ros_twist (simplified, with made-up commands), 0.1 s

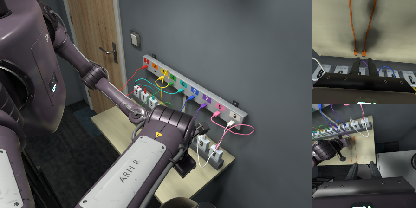R 438 -175 259, 21 36 -91, 46 -86 -24, 36. L 513 60 55, 45 25 -86, -47 88 0, 23. Base. Camera 300 -541 796, 16 76 -63, 98 -21 0

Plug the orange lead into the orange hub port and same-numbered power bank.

right_twist: {linear: {x: 0.000, y: 0.000, z: 0.000}, angular: {x: 0.00, y: 0.00, z: 0.00}}
right_gripper: {position: 0.036}
left_twist: {linear: {x: 0.019, y: 0.014, z: -0.058}, angular: {x: -0.04, y: 0.01, z: -0.04}}
left_gripper: {position: 0.028}
cmd_vel: {linear: {x: 0.000, y: 0.000}, angular: {z: 0.00}}
